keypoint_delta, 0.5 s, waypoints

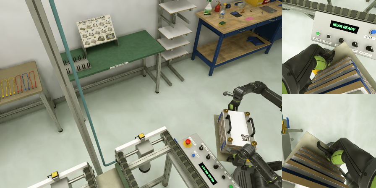R 704 1363 1031, -12 70 -70, 10 71 70, 0, tips 17 45 122, 22 53 126, 7 46 123, -13 49 122, -28 60 110. L 616 1362 676, 12 70 70, 12 -72 69, 0, tips 16 -47 123, 21 -54 125, 6 -49 123, -13 -51 123, -28 -63 110. Base. Camera 2442, -1 73 68, 100 1 0

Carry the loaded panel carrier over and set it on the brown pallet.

R501491504499498498500504505t504535477i496474486m498493496r502492497l501493499 L499490498501502498501501498t506463475i498524487m500509495r502510496l501505499 B437532534
